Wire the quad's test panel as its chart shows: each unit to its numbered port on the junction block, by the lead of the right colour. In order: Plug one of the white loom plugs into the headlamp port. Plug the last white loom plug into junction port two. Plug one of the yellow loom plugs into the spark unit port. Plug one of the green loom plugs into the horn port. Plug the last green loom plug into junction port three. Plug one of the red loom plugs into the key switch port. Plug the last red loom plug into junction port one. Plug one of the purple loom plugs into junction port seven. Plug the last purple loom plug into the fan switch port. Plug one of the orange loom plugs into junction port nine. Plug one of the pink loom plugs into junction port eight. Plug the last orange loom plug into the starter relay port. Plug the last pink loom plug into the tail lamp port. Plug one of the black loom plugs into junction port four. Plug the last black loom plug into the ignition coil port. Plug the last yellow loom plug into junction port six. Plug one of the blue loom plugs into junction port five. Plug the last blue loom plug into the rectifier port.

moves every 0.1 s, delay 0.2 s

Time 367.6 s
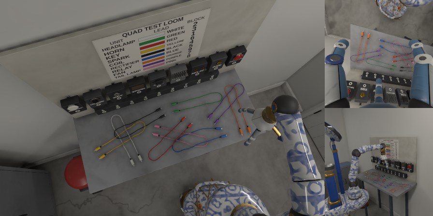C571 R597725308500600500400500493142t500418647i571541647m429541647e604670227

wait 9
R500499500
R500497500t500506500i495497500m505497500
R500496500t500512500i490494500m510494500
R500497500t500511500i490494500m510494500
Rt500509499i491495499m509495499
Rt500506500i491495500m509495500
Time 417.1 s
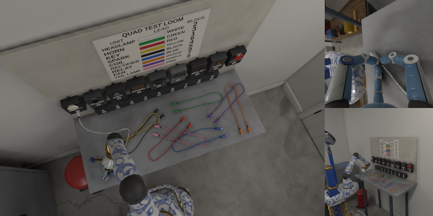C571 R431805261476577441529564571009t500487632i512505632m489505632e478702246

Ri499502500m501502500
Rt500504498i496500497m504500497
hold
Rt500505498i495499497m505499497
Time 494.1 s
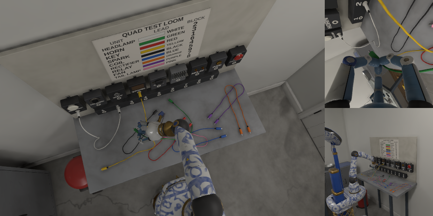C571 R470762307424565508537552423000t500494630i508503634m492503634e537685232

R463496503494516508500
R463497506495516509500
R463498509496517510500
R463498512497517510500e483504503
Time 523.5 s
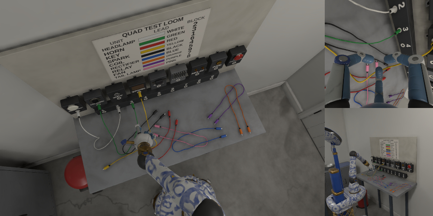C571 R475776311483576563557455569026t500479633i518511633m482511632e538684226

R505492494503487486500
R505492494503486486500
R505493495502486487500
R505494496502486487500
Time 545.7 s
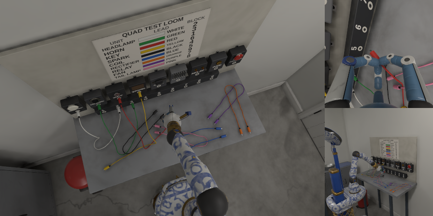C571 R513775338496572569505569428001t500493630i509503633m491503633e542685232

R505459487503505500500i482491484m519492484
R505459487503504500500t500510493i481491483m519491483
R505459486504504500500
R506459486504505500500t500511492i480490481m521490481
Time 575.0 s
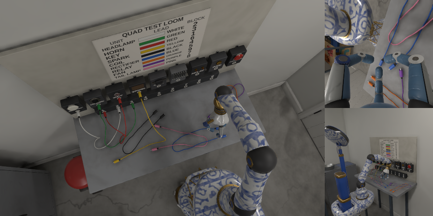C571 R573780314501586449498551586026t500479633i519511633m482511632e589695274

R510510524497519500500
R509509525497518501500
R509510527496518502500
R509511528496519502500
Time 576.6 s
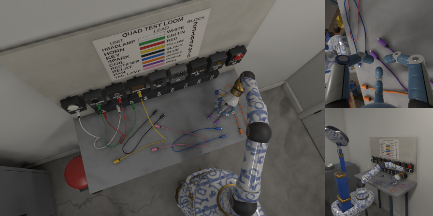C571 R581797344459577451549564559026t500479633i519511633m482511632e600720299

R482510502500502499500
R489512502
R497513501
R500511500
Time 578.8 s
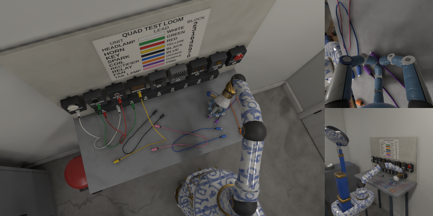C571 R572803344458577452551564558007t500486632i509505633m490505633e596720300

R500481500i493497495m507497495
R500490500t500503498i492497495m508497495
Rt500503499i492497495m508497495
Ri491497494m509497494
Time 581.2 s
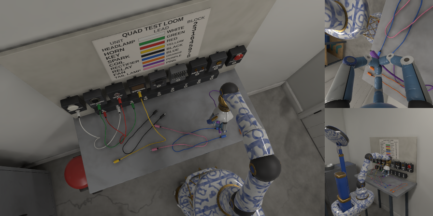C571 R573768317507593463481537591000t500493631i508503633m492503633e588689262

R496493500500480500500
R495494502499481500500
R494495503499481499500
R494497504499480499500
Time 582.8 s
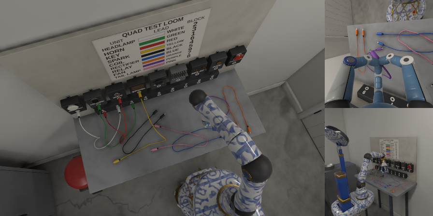C571 R564762326544589494411545512000t500493631i508503634m492503634e581691263

R493499508500480497500
R493499508500480497500
R494500509501480497500
R494500509502481497500
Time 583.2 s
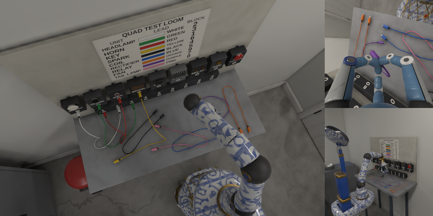C571 R561762330548588507414548485000t500494631i508503634m492503634e580690262

R493500509502481497500
R493501509502480497500
R494502510502480497500t500514489i477488477m523488477
R494502510502480497500t500516487i475487474m525487474
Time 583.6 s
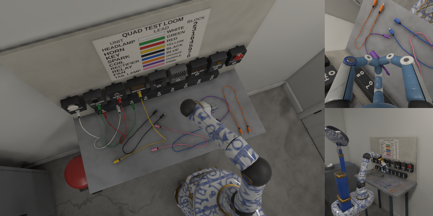C571 R558762335547585524424553461000t500494631i508503634m492503634e580689259

R494504510502480497500
R494505510503480498500
R494506511503480498500
R494507511503480498500
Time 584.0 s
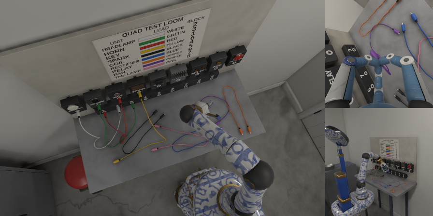C571 R555763339542582540442557442000t500494631i508504634m492503634e582688256

R494510511504480498500
R494511511504481499500
R494512511504481499500
R494514511504480499500
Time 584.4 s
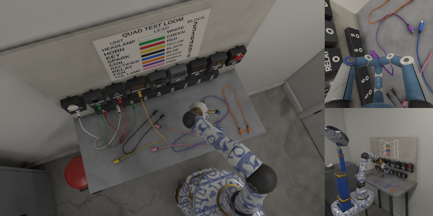C571 R552767345530578555464562431000t500494631i508504634m492503634e583687254

R495516511505480499500
R495517511505480500500
R495518511504480500500
R495519511504480500500
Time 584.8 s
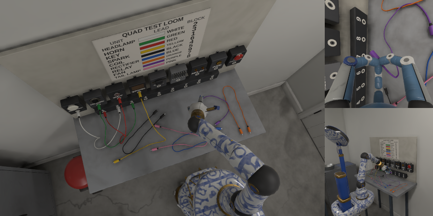C571 R548773350514574566486567427000t500494631i508504634m492503634e584687254

R495521511505480501500
R495521512505481501500e505505515
R494522514504481501500
R493521519503483502500
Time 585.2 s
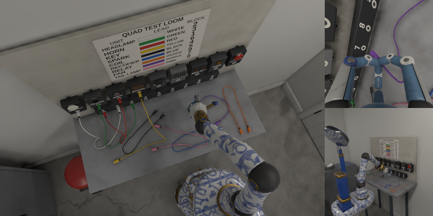C571 R545782355493569572508572431000t500494631i508504634m492503634e585688258

R492516523502489502500
R491509526501495501500
R493504519
R496501510
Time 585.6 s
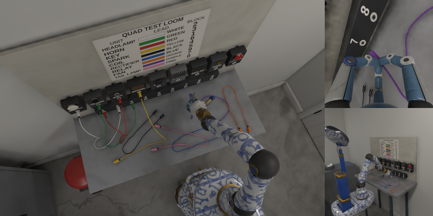C571 R542790364477567571521574436000t500494631i508504634m492503634e588693270

R500499504501500501500t500514488i476487476m524488476
Rt500511491i480490482m520490482
hold
hold
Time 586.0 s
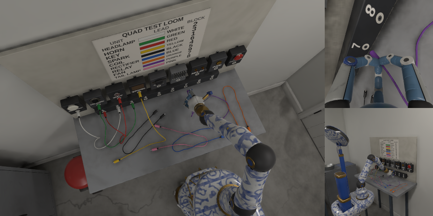C571 R540791368476567571521575437000t500494631i508504634m492503634e588695272

R498498503
R497497507
R496498508
R497498507
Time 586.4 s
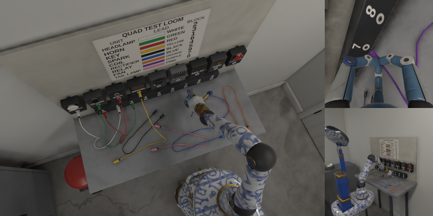C571 R539790369476566571521575437000t500494631i508504634m492503634e587695273

R498499505
R497501504
R497502504
R498501503
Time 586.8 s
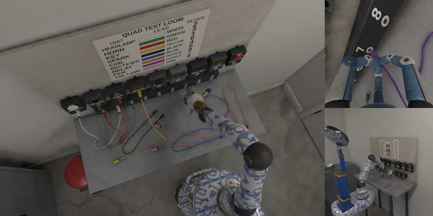C571 R538790371476566571521575437000t500494631i508504634m492504634e586696274

R499500503t500512491i479489481m521489481
R499499503t500513490i477488478m523488478
Rt500515488i476487475m525487475
R500499502500500500500t500516487i475486473m525486473
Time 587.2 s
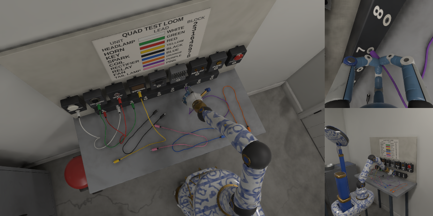C571 R537790372476566571521575437000t500494631i508504634m492504634e585696274

R500500502
hold
hold
R498500505
R497500507
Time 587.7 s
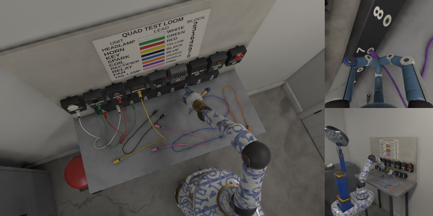C571 R538790372476567571521575437000t500494631i508504634m492504634e585696274

R498499507
R499499507
R498500507
R498501507
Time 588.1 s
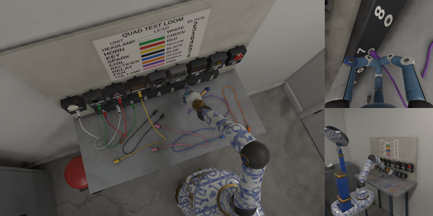C571 R537790373476567571521574437000t500495631i508505634m492505634e584697275

R499500505
R499500505
hold
hold
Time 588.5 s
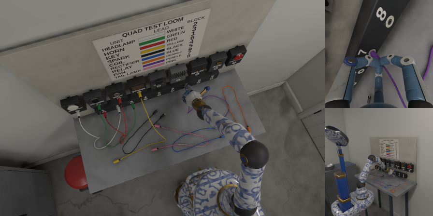C571 R537790374476567571521575437000t500495631i508505634m492505634e583697275

R499500503
R500500500
hold
R501500499
Rt500514488i476486476m524487476
Rt500513489i477487477m523487477
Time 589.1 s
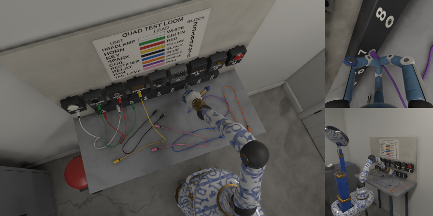C571 R537790374476566571521575437000t500495631i508504634m492504634e584697275

Rt500512491i479488480m522488480
Rt500511491i480489481m520489481
hold
Rt500512490i479488480m521488480
Rt500511492i480489482m520489482
R500500500t500505494i487493487m514493487
Rt500494499i500500495m501501495
R500499499t500486502i509506498m491506498
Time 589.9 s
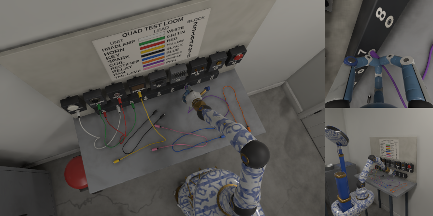C571 R537790374476566571521575437000t500494632i508504634m492504635e584697275

R500499498t500486503i511508499m489508499
R501497496t500491501i510507501m489507501
R502496494i504503501m495503501
R503491491m499501501
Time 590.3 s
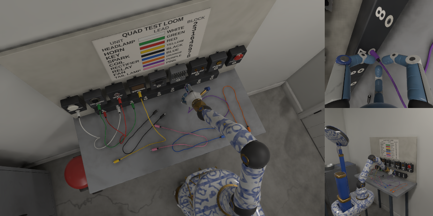C571 R537790373476566571521575437024t500480633i518510632m482510632e584696274

R504487489m501500500
R504485489
R503486491
R502491494
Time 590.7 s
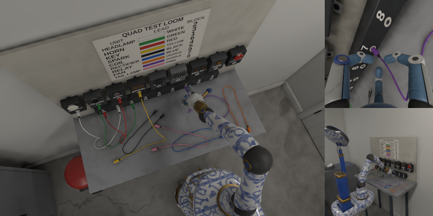C571 R539785369476566571521575437026t500479632i518511633m482511633e584692268

R501496497
R501498499
hold
hold
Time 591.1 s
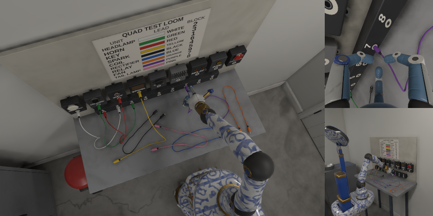C571 R539782367476566571521575437026t500479632i518511633m482511632e583691264

hold
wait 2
R502498494499507500500e485497489
R504495487498514500500e480495482
R503493482497518499500e489495483
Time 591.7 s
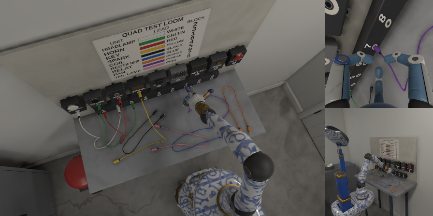C571 R540782366479567571518574436026t500479632i518511633m482511632e581690262

R506495482497520499500
R506496481496520500500
R505495482496521500500
R505495483496521499500
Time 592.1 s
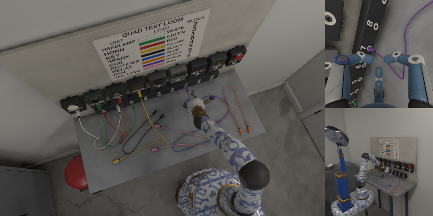C571 R543779359499570572500572430026t500479632i518511633m482511632e578688256

R505495483496521499500
R506495484497521500500
R506496486497520501500
R506496488496520501500
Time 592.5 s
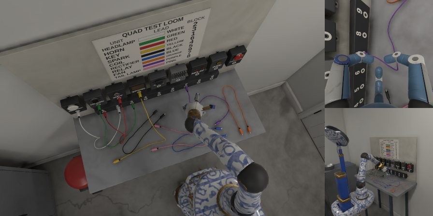C571 R546777351520573565478568430026t500479632i518511633m482511632e576689255

R506497488496521501500
R507497489497521501500
R507498490497521502500
R508498491497521502500
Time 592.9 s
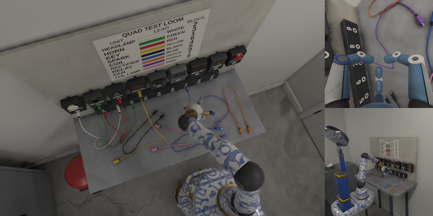C571 R549776346537577553456564437026t500479632i518511633m482511632e573690257

R508499492497520502500
R508499492497520502500
R508499493498520503500
R508500494498520503500
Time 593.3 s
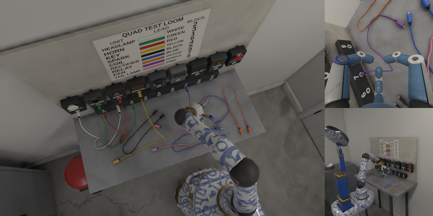C571 R553775341547580536436560452026t500479632i518511633m482511632e570692261

R509501494498520503500
R509501494498521503500
R509501494499520503500
R509501494499520503500
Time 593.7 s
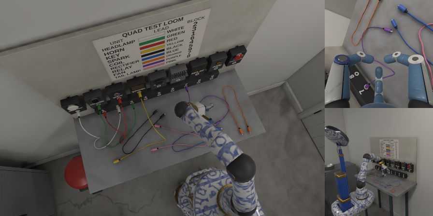C571 R557775338552584518421555473026t500479632i518511633m482511632e569694265

R510501494499520503500
R510501495499520503500
R510502494500520503500
R509502494500520503500
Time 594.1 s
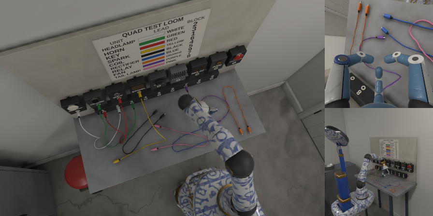C571 R561776335551586502414551498026t500479632i518511633m482511632e569696268

R509502494500520502500
R509502495500520502500
R509501495500520503500
R509501494501521503500
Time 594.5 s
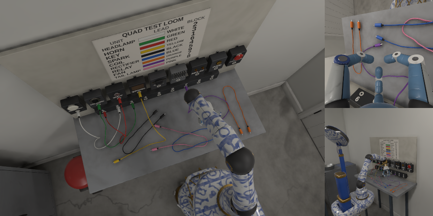C571 R565777332546588487415548524026t500479632i518511633m482511632e570697271

R509501494501520502500
R509501495501520501500
R509502496501520501500
R508502495501520502500
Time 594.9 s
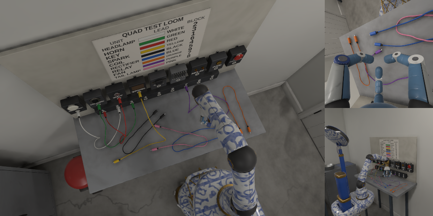C571 R569778329537590476426544550026t500479632i518511633m482511632e573697272

R508501495501520502500
R508501497500520501500
R507502498500520501500
R508502498501520500500
